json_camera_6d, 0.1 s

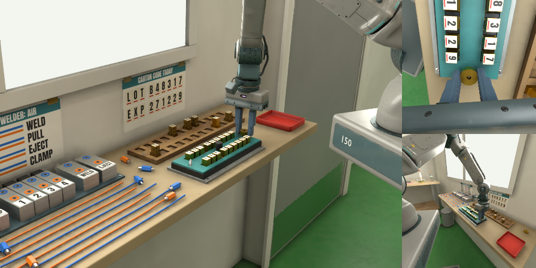R 121 -10 1442, -3 93 37, -87 -21 44, 25. Base. Camera 1329, 3 -93 -37
{"arm": {"position": [0.121, -0.010, 1.442], "rotation": [-0.484, 0.313, -0.817, -0.875, -0.205, 0.439], "gripper": 0.025}, "base": [0.000, 0.000, 0.000]}

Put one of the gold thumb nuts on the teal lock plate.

{"arm": {"position": [0.121, -0.008, 1.442], "rotation": [-0.870, 0.160, -0.467, -0.493, -0.338, 0.802], "gripper": 0.000}, "base": [0.000, 0.000, 0.000]}
